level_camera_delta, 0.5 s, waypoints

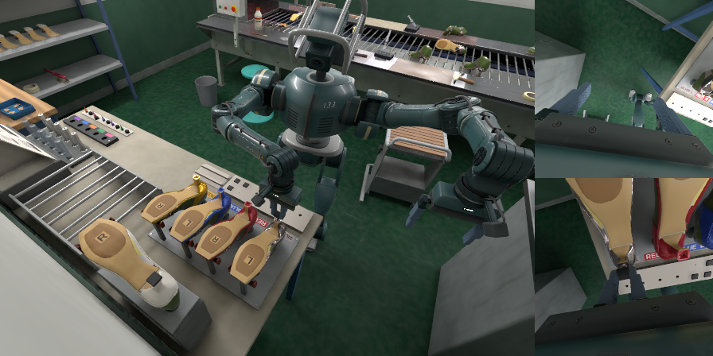R 49 632 457, 0 100 0, -85 0 52, 19. L 400 493 317, 0 100 0, -94 0 35, 110. Base. Camera 1620, 2 72 69, 100 -3 0

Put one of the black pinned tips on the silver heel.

R500522499500500500481 L500500500 B500500500
